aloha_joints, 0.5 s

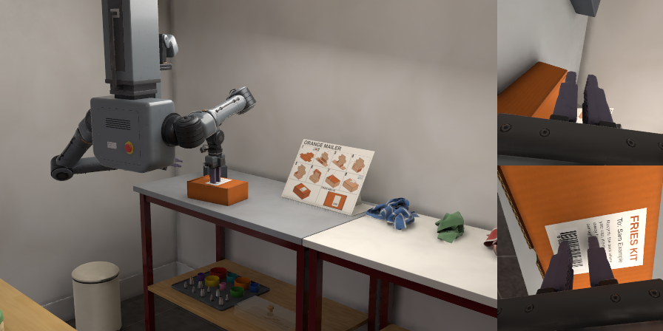R joints 107 5 -120 90 -59 16 -95, 497 -2 94, 4 4 -100, 100 -1 4, 23. L joints -13 49 -21 139 9 -43 -53, 473 204 154, 91 -23 -33, 32 -9 94, 13. Torso joints 737. Base. Camera -1683 -1735 790, 80 56 -22, 58 -82 0
[-0.220, 0.857, -0.369, 2.421, 0.161, -0.746, -0.927, 0.14, 1.872, 0.095, -2.098, 1.563, -1.032, 0.272, -1.656, 0.24, 0.737, 0.000, 0.000, 0.000]

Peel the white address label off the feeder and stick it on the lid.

[-0.232, 0.904, -0.307, 2.422, 0.064, -0.732, -0.808, 0.53, 1.869, 0.099, -2.098, 1.568, -1.027, 0.263, -1.654, 0.53, 0.736, 0.000, 0.000, 0.000]
